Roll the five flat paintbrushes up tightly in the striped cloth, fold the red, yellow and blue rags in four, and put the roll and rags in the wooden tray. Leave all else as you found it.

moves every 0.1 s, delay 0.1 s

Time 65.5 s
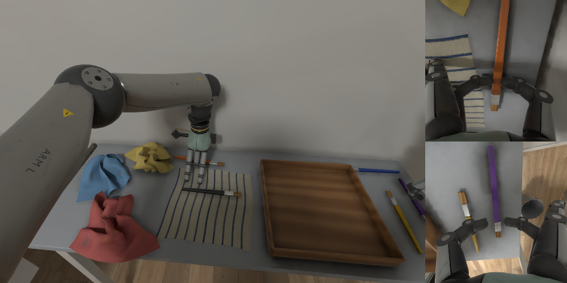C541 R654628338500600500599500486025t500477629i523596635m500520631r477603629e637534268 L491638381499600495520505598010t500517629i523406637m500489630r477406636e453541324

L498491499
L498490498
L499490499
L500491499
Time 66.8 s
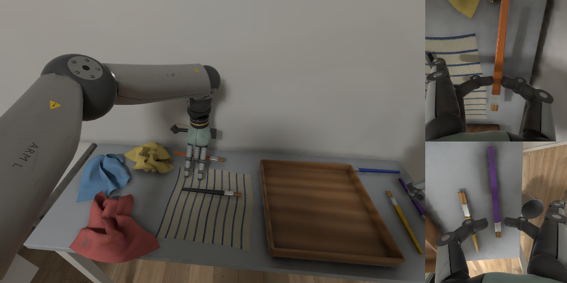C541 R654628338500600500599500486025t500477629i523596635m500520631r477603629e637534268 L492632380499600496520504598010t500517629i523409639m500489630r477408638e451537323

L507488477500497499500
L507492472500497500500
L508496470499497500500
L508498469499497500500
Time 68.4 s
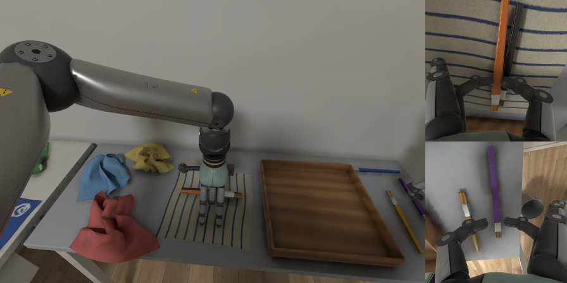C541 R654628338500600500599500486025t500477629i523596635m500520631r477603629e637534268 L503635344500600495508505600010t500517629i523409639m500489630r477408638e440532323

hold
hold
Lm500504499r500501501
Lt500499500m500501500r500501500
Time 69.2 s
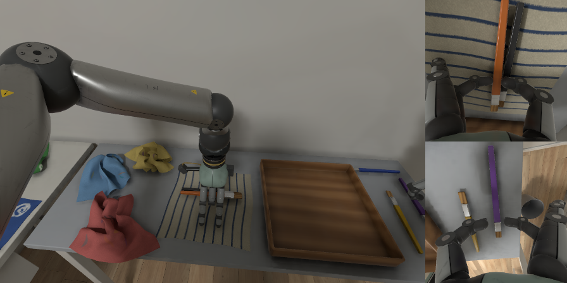C541 R654628338500600500599500486025t500477629i523596635m500520631r477603629e637534268 L503635344500600496508504600013t500518629i523409639m500487630r477409638e440533323

Lt500504500m500497500
Lt500506500i500496497m500493500r500496498
Lt500504500i500494495r500493495
Lt500501500i500495496r500493494
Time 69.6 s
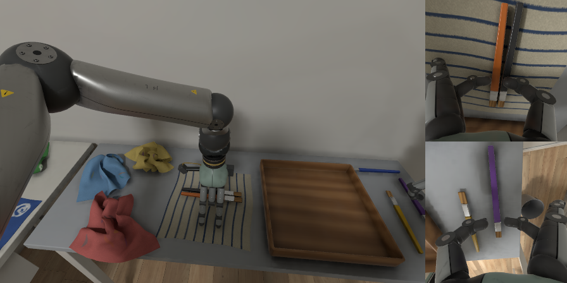C541 R654628338500600500599500486025t500477629i523596635m500520631r477603629e637534268 L503635344500600496508504600021t500522629i523408638m500483630r477405636e440533323

hold
Li500490491r500496496
Lr500493494
hold
Li500494495r500496496
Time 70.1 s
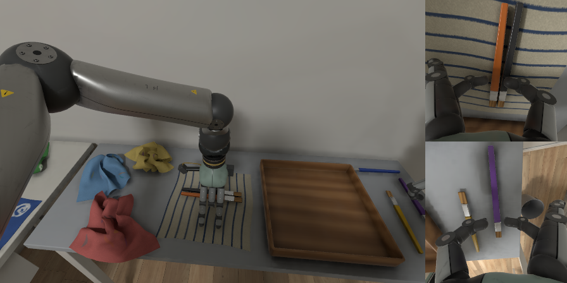C541 R654628338500600500599500486025t500477629i523596635m500520631r477603629e637534268 L503635344500600496508504600024t500522629i523404634m500480630r477402633e440533323

Lr500499498
hold
Lr500499499
Li500499499r500499500
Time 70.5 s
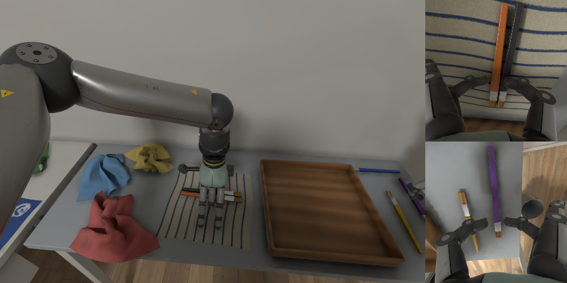C541 R654628338500600500599500486025t500477629i523596635m500520631r477603629e637534268 L503635344500600496508504600024t500522629i523398630m500480630r477399630e440533323

hold
L499495499
L498488500
L495478500i500498498
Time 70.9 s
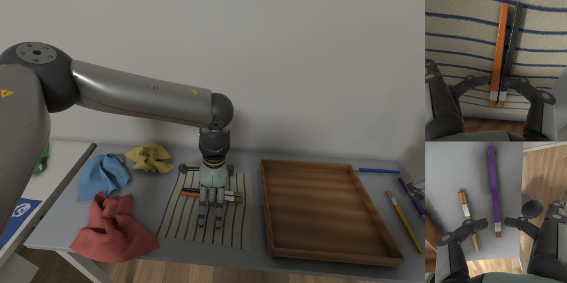C541 R654628338500600500599500486025t500477629i523596635m500520631r477603629e637534268 L503634344500600495508505600024t500522629i523399630m500480630r477397629e440532323

L489471500
L475473502
L461479504501500500500
L454485504
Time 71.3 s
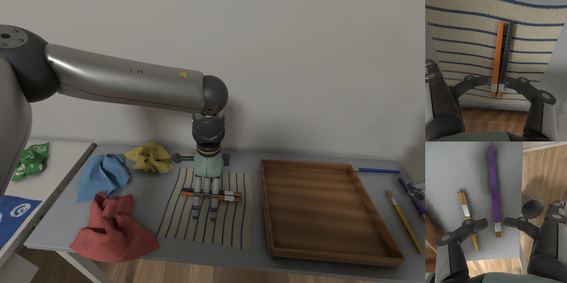C541 R654628338500600500599500486025t500477629i523596635m500520631r477603629e637534268 L498624345500600496508504600024t500522629i523399631m500480630r477398629e433526320

L454487503501500500500e464491488
L453487504e464492486
L454487504501500500500e466493484
L453488504
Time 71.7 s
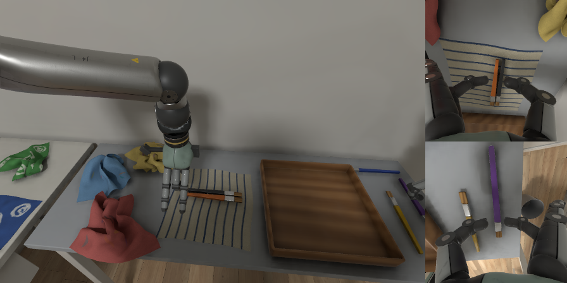C541 R654628338500600500599500486025t500477629i523596635m500520631r477603629e638534268 L478618347500600498508502600024t500522629i523399631m500480630r477398629e416522314

L454487504501500500500
L459489503
L465491503
L474493502501500501500
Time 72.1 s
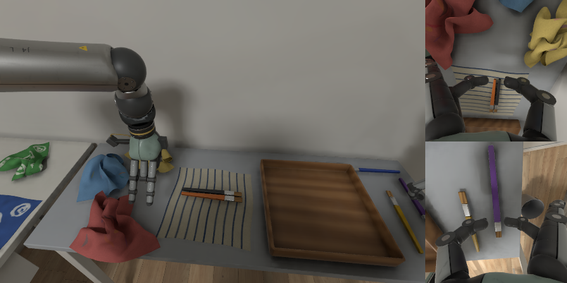C541 R654628338500600500599500486025t500477629i523596635m500520631r477603629e638534268 L459613349501600499509501600024t500522629i523399631m500480630r477398629e402521306

L485495501
L493498499
L497499499
hold
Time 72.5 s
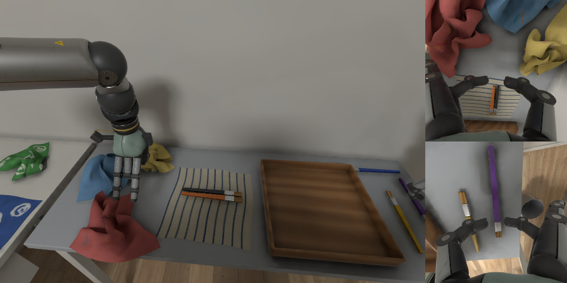C541 R654628338500600500599500486025t500477629i523596635m500520631r477603629e638534268 L451611349500600500509500600024t500522629i523399631m500480630r477398629e397521303

hold
R499500499
R499503499
R500507499501501500500e502509501
R500511498e503512501
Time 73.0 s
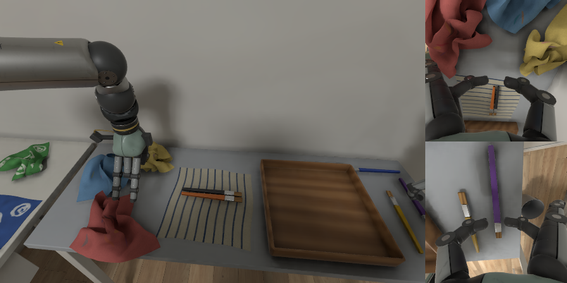C541 R654629338500600500599500486025t500477629i523596635m500520631r477603629e638534268 L451611349500600500508500600024t500522629i523399631m500480630r477398629e397521303

R500513498e502512502
R500512499
R500508499500500499500
R499504499
